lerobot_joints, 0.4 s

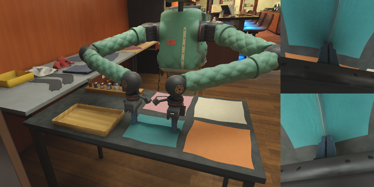R joints 81 31 -91 92 82 -84 -29, 830 -75 26, 0 0 -100, 100 0 0, 2. L joints 83 35 -93 93 83 -83 -33, 835 124 25, 0 0 -100, -100 1 0, 2. Torso joints 555. Base. Camera 1554 257 525, -85 -34 -41, -36 93 -5
{"right_j1.pos": 81.4, "right_j2.pos": 31.4, "right_j3.pos": -90.8, "right_j4.pos": 92.1, "right_j5.pos": 81.9, "right_j6.pos": -84.5, "right_j7.pos": -28.7, "right_grip.pos": 2, "left_j1.pos": 82.8, "left_j2.pos": 35.3, "left_j3.pos": -92.7, "left_j4.pos": 92.8, "left_j5.pos": 83.1, "left_j6.pos": -83.1, "left_j7.pos": -32.6, "left_grip.pos": 2, "t1.pos": 554.6, "forward.pos": 0.0, "left.pos": 0.0, "turn_left.pos": 0.0}

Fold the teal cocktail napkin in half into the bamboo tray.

{"right_j1.pos": 83.1, "right_j2.pos": 31.7, "right_j3.pos": -89.4, "right_j4.pos": 92.9, "right_j5.pos": 83.5, "right_j6.pos": -86.8, "right_j7.pos": -28.5, "right_grip.pos": 0, "left_j1.pos": 84.9, "left_j2.pos": 35.6, "left_j3.pos": -92.0, "left_j4.pos": 93.6, "left_j5.pos": 85.0, "left_j6.pos": -85.0, "left_j7.pos": -32.4, "left_grip.pos": 0, "t1.pos": 556.5, "forward.pos": 0.1, "left.pos": 0.0, "turn_left.pos": 0.0}
